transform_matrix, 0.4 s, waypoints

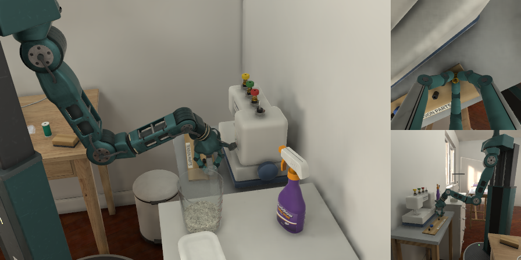R 418 -274 25, 5 -5 -100, -94 32 -6, 11, tips 0 -13 152, 11 6 152, -13 8 152. Base. Camera -475 -979 909, 64 55 -53, 63 -78 -5
matrix: -0.324 -0.945 0.049 0.418 -0.946 0.322 -0.049 -0.274 0.030 -0.063 -0.998 0.025; gripper: 0.011; thumb: 0.000 -0.013 0.152; index: 0.011 0.006 0.152; middle: -0.013 0.008 0.152
base: 0.000 0.000 0.000

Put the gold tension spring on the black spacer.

matrix: -0.324 -0.945 0.049 0.418 -0.946 0.322 -0.048 -0.274 0.030 -0.062 -0.998 0.040; gripper: 0.000; thumb: 0.000 -0.010 0.150; index: 0.006 0.004 0.150; middle: -0.011 0.006 0.150
